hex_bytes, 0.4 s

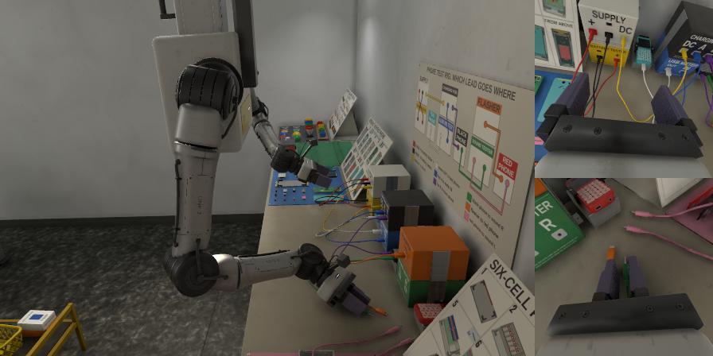R 195 658 752, 73 44 -52, -58 0 -81, 17. L 183 513 1264, 90 43 -6, -7 0 -100, 94. Base. Camera 681, -2 37 93, 100 6 0

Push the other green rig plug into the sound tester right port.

800800800800800800FEA800800800800800800015800800800
